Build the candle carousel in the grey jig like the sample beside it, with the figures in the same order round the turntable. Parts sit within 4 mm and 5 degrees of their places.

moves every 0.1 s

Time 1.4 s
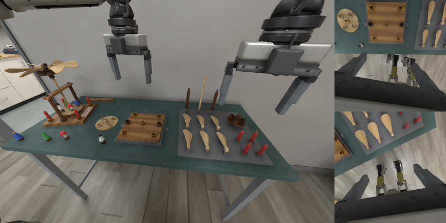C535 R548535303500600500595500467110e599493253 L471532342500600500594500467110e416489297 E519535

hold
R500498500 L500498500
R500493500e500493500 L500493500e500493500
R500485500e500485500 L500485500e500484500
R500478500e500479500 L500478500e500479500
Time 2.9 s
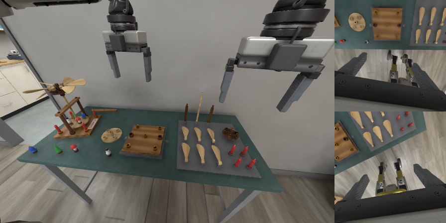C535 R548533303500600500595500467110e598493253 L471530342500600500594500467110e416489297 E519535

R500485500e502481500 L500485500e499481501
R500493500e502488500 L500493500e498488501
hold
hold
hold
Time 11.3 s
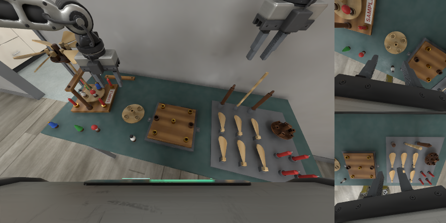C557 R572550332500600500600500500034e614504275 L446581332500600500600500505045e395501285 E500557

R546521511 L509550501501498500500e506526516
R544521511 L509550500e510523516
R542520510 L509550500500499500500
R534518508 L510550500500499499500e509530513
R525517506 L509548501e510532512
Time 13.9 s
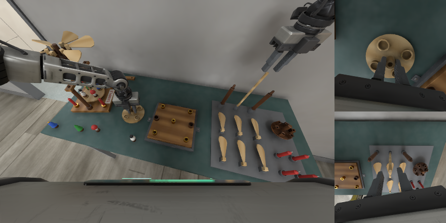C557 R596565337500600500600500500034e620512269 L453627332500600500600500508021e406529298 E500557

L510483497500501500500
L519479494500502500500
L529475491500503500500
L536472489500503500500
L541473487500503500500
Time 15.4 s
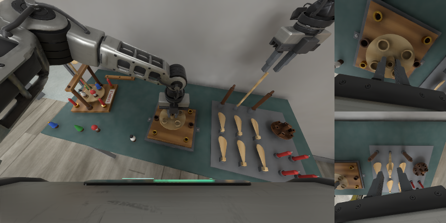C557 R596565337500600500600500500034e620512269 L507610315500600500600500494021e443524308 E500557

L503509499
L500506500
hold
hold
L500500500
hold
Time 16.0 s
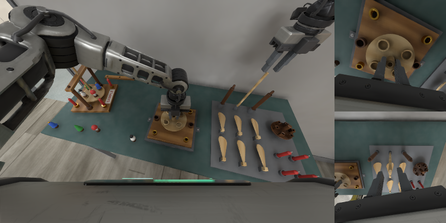C557 R596565337500600500600500500034e620512269 L508612314500600500600500494021e444525309 E500557

L500503501
L500505501
L500506501
L500506501
L500506500
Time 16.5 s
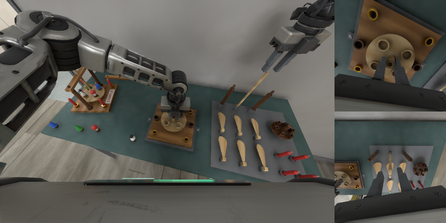C557 R596565337500600500600500500034e620512269 L508615315500600500600500494021e444527308 E500557

L500504500
L500502500
hold
hold
R500506501
R500513501
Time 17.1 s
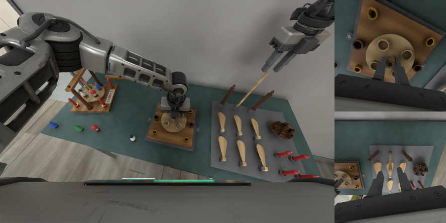C557 R596566337500600500600500500034e620512269 L508616315500600500600500494021e445528309 E500557

R500521501
R500523500
R500520500
R500513500
R500506500
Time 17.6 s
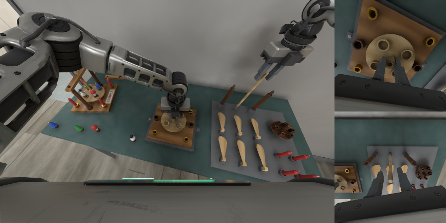C557 R596575337500600500600500500034e620516270 L508616315500600500600500494021e444528309 E500557

hold
hold
R500500500500500500466 L500501500500500500515
hold
hold
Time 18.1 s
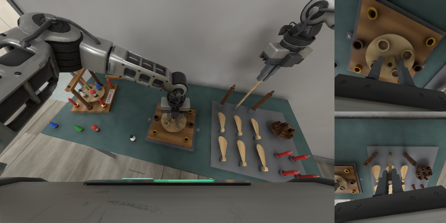C557 R596576337500600500600500500009e620516270 L508616315500600500600500494036e445528308 E500557

hold
R500496500 L500496500
R500490501 L500490500
R499482500 L495486500500500500512
R497475499e500497499 L486487499500499500500e486486500
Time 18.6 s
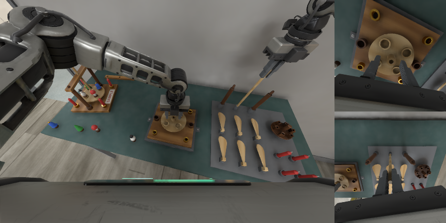C557 R596570337500600500600500500009e620515270 L507612315500600500600500494048e443525308 E500557

R488476497e498490500 L472490499502498500500
R475484494e497488501 L458492498503497501500
R463490491 L449493498503496501500
R455493488 L446493498503496501500
R451493487 L446494497503496501500
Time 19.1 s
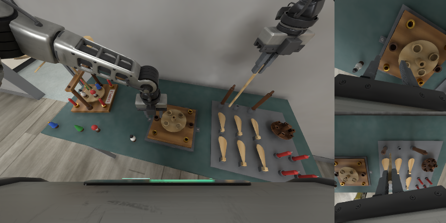C557 R579563333501600500600499500009e618510272 L483608314499600505600501500048e424518305 E500557

R450492487 L446495497503496502500
R450491487e486490516 L446496498503495502500
R450492487e483487517 L446498498503495501500e451501472
R450492487e480487518 L446499497504496501500e446512465
R450492487e478488519 L445500496504496501500e448516459
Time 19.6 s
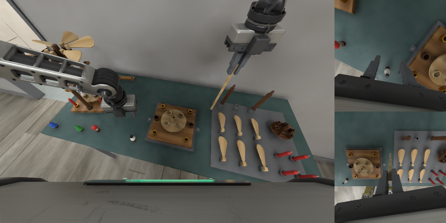C557 R552559326501600500600499500009e610505281 L454606312496599512600503508048e397517291 E500557

R450492487e475488520 L445501497503496501500e453517453
R450492487e472487520 L446502498503496501500e460513451
R450492487e469487520 L446505497504496501500e466513450
R450492487e467487519 L446506497504496501500e472512448
R452493487e465489517 L445507496504496501500
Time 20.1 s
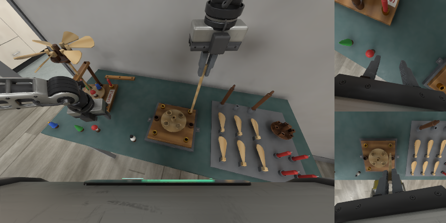C557 R525555319501600500600499500009e594498291 L425608311494598518599503516048e376524265 E500557

R454493489e465490515 L445506497504495501500
R460495490e468492512 L446506497504495501500
R468499492e474495509 L447505497504496501500
R480504495 L447505497503496501500
R491508498 L446505497504496501500
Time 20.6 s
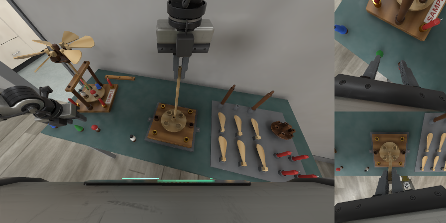C557 R509554315500600500600500500009e579494297 L396611309491597524597503524048e370527240 E500557

R497508500 L446505497504496500500
L446504497504496500500
L446503498504496500500
R501500500 L446503497504496501500
L451504498503496501500
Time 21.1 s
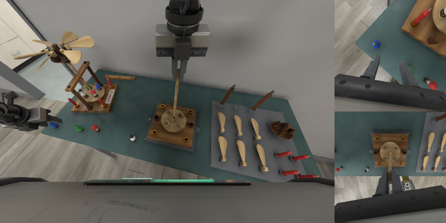C557 R508556315500600500600500500009e578495298 L367613308489595530595501531048e370528228 E500557

L459506499503497500500
R500500500 L472508501502498500500
L485509502
L495507503
L499504502
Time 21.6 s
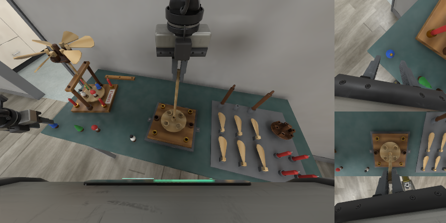C557 R508556315500600500600500500009e578495298 L357617308489594532594500533048e370528229 E500557

hold
hold
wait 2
R500503500
R500507499
R500508499
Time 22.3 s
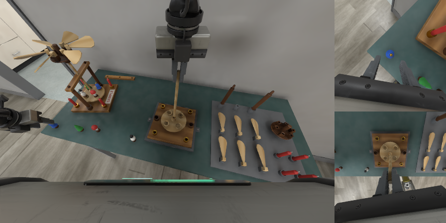C557 R508557315500600500600500500009e578496298 L357617309488594532594500533048e370528230 E500557

R500508500500500501500
R500510500
R500513500
R500512500
R499510500
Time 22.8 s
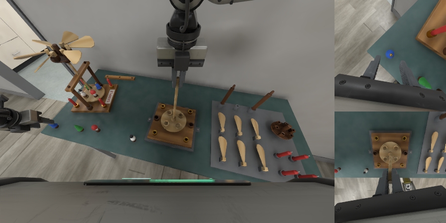C557 R508563315499600500600501500009e578499299 L357617309488594532594500533048e370528230 E500557

hold
R500502500
hold
hold
R500503500
R500507500
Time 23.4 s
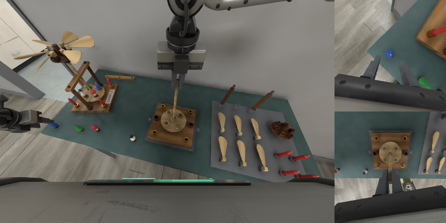C557 R508565315499600500600501500009e578500300 L357617309488594532594500533048e370528230 E500557

R500512500499500500500
R500514500
R500514500
R500512500
R500507500e498499500
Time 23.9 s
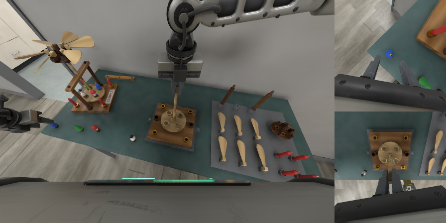C557 R508571315500600499600500500009e578503301 L357617309488594532594500533048e370528230 E500557

Re498498500
hold
R500502500500500500500
L500501500
L499507502
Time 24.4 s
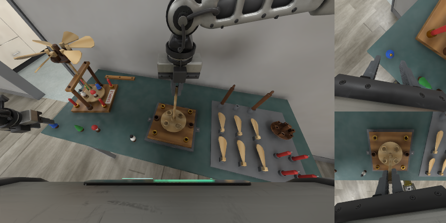C557 R508572315500600499600500500009e577502301 L357618309488594532594500533048e370528230 E500557

L498514504
L497521507
L497523508
L498520507
L498514505
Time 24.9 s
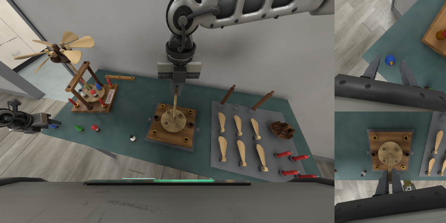C557 R508572315500600499600500500009e577502301 L356628312489594532594500533048e370528240 E500557

L499507502
hold
hold
R501502500500500500519 L500499501501500500460
L500500501501500500460
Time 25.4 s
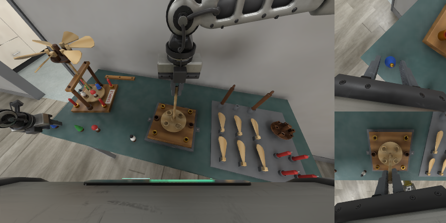C557 R508572315500600499600500500026e577502301 L355629312488594533594500533030e370529242 E500557

L500500500500500500460
L500500500500500500490
R500498501 L500499500500499500490
R500492501 L500493500500499500490
R500484500 L503485500499498499500
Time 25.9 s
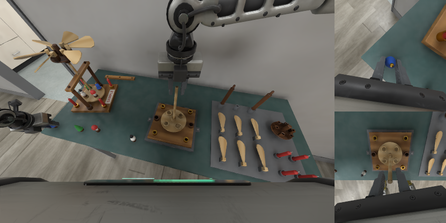C557 R508570315500600499600500500028e578502301 L356627312488594532594500535025e370528241 E500557

R503476500 L512479501498492497500
R508473500500501500506 L522476503498486496500
R522477498500503500500 L533478505497482496500
R536484495500504500500 L541483506497481496500
R546488492500505500500e542496476 L547488507497481497500
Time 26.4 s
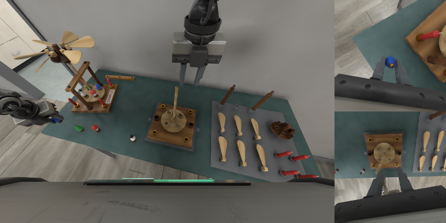C557 R519559314499600499600501495034e587498296 L371616314487596525581496559025e370527238 E500557

R551491488500505500500e545498471 L550490507497481497500
R552494484500506499500e546503467 L552493507497480497500
R552496481500506499500e545508464 L554494508497480497500
R551499479499506500500e542513461 L555495509498481497500
R550501478499505500500e540517458 L555495508498481498500
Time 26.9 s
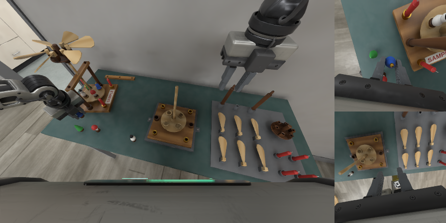C557 R547556304499600500599501485034e611500277 L400612319484598515555496583025e373527254 E500557

R549504476500505499500e537522455 L555496507497480498500
R548505474500505499500e533525451 L554495508498480498500
R547506472500506499500e529529447 L555495508498481499500
R547507471499506500500e523533444 L555496508498481500500
R547509472499505500500 L555495508498480500500
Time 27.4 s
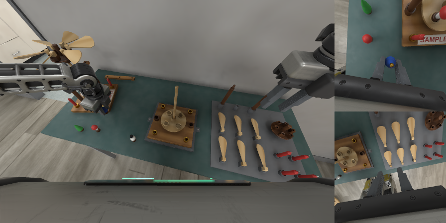C557 R572559290499600500597501475034e628515250 L429610323482598505522500597025e384528278 E500557

R546511472500505499500 L554495508498480500500
R545514471500505499500 L554495508498481500500
R544517472500506499500 L554495508499481501500
R542522473499506499500e489528440 L555495508499481501500
R541526473499506499500e483513440 L555495508499481502500
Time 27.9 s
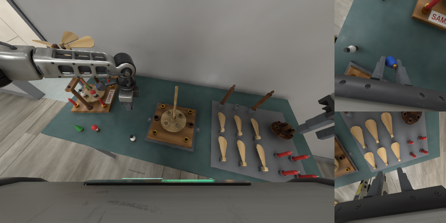C557 R595569275499600500594501465034e628536217 L458607327480598495487503599025e405531297 E500557

R539530474500506499500e480499439 L554495508499481502500
R536534476500506499500e479493447 L554496507499481503500
R532538478500506499500e479496460 L552497506499481503500
R529542480500506499500e480501468 L551497505499481503500
R524545482500506500500e484502476 L547498501499481504500
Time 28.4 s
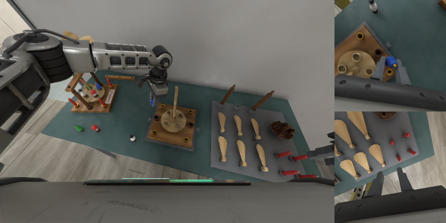C557 R612589263500600500589500455034e617535192 L486605330478596484453504588025e432534307 E500557

R520546484500505500500e488502483 L544499498499481504500
R515542488500504499500e492504489 L539502493499481504500
R510535491500503499500e498497497 L532504489499483504500
R505525495500502500500e502493501 L519507487500487504500
R502516498e504492503 L509510488500491503500
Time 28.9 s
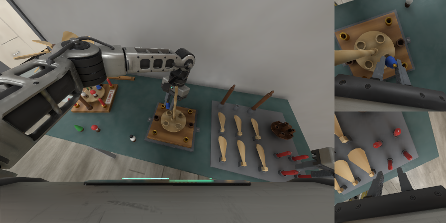C557 R618607257500600500587500450034e614535188 L502607325476594476429500570025e452538307 E500557

R500507500e503494502 L502512492500495501500
Re501498501 L500511497
L499507499
hold
hold
hold
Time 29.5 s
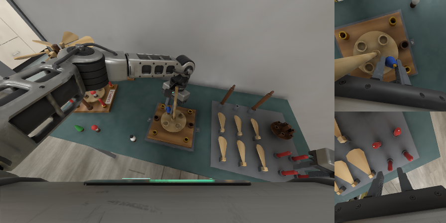C557 R618609257500600500587500450034e614534188 L502611323477594476427500568025e452540306 E500557

L500500501501495502500
L500500501502489503500
L500500500503485504500
L500500500503483504500
L500500500503482504500
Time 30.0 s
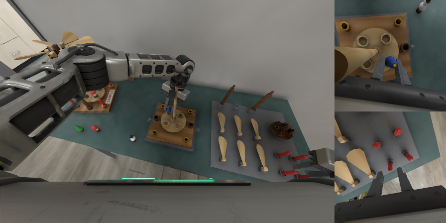C557 R618608258500600500587500450034e614534188 L502611323477594475415493552025e453540306 E500557

L500500500503483504500
L500500501503483505500
L500500500503483505500
L500500500503485504500
L500500500502489503500
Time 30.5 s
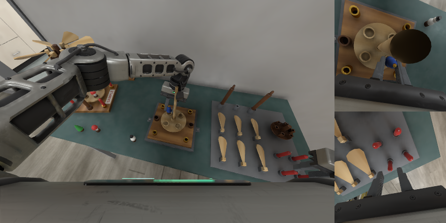C557 R618609258500600500587500450034e614534188 L502611323477594473404484524025e453541306 E500557

L500500500501494502500
hold
hold
L500503500501500499500
L500505500
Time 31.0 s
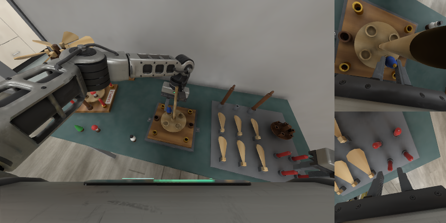C557 R618609257500600500587500450034e614534188 L502612323478594473403482518025e453541306 E500557

L499506500
L500506500
L500507500
L500506500
L500504500
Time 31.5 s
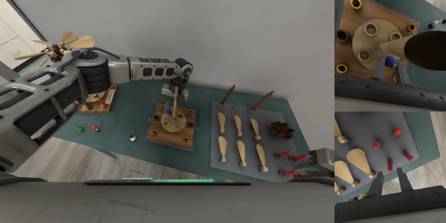C557 R618608257500600500587500450034e614534188 L502615323478594473403483518025e453542306 E500557

hold
hold
hold
R500505500
R500510500
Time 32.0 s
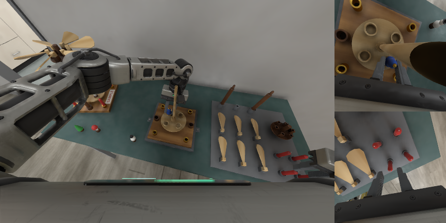C557 R618609258500600500587500450034e615534189 L502615323478594473403483518025e453543306 E500557

R500516500
R499520500501501500500
R500521500e508492510
R500520500e511488515
R500515500e509491513
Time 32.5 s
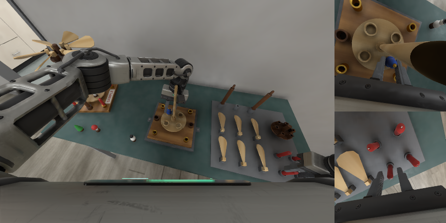C557 R618619257500600500586500449034e618531193 L502615323478594473403483518025e453542306 E500557

R500509500e505495508
R500504500e503496504
Re501499502
hold
R500500499500500500475 L500500500500500500512
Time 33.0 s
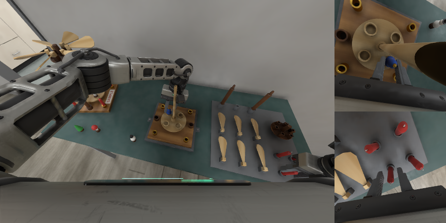C557 R618622258500600500586500449034e620530195 L502615323478594473403483518025e453543306 E500557

hold
R500500500
hold
R500499500500500500495 L500499500
R500493500 L501493502
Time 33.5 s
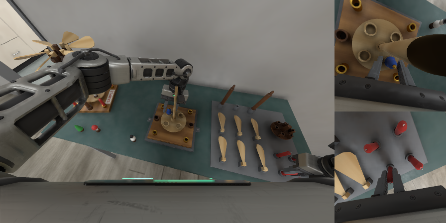C557 R618622257500600500586500449013e619530195 L502615323478594473403483518037e453543306 E500557

R499484500 L503484504500500500512
R498470501e493496489 L506470506501499500500
R497459502e491495486 L507458506501497500500
R495452503e492493488 L502450503502493499500
R493449504e494494491 L495449497503489498500
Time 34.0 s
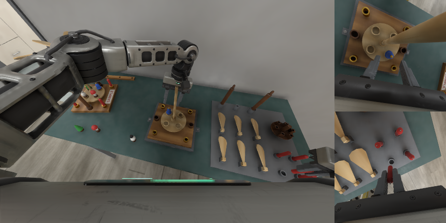C557 R617605258500600501586500449013e616527190 L504598326480594474402483513049e452533308 E500557

R490448507e497498495 L484451493504486498500
R487449509500500500504e501500501 L475457489504484498500
R484451513e508499511 L465467487503483497500
R480455516e513500519 L457478484502483497500
R474460521e519500531 L453489483502484497500
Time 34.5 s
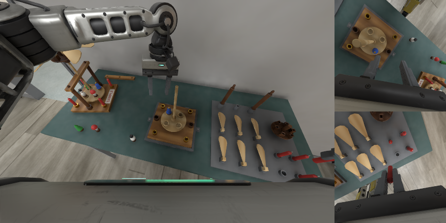C557 R609578264500600501586500449013e617525192 L490577320492597477402488483049e427523306 E500557

R469467526e523499542 L451498482502485497500
R464479531e525498553 L450505483501486498500
R461489533 L450509483500487498500
R458499532 L451511483500488498500
R456506529 L451511483500488498500
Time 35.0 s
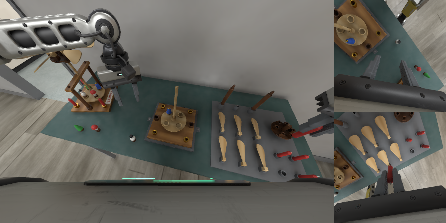C557 R590568279500600500586500449013e629524219 L464579311502598479409493459049e397524291 E500557

R455512525 L451511483500488498500
R454516521 L450511483500488498500
R454519516 L450511484500488498500
R454522512e489505559 L451511484500488498500
R454525509e483507557 L451511484500489497500
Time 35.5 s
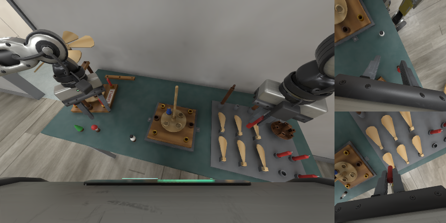C557 R566577290500600500586500449013e628526253 L437585302511598481421497439049e377527265 E500557

R455526507e478511555 L450511484499489497500
R456528504e474516551 L450513486499488498500
R457530502e471516547 L451515490499487498500
R457530500e466518544 L451517495499487497500
R457530500e464522539 L452520499498488497500
